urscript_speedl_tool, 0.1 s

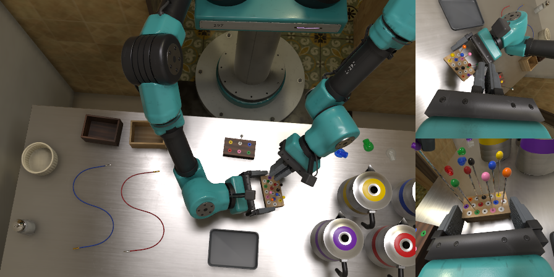R 149 1196 181, 93 34 15, 16 0 -99, 90. L 167 1084 215, -66 64 -40, -72 -38 58, 6. Camera 1230, -1 96 27, 100 1 0

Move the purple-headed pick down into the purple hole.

speedl(in_tool([0.000, 0.000, 0.000, 0.00, 0.00, 0.00]), a=5) # right
rq_move(33) # right
speedl(in_tool([-0.009, -0.010, 0.000, 0.00, 0.00, 0.00]), a=5) # left
rq_move(241) # left
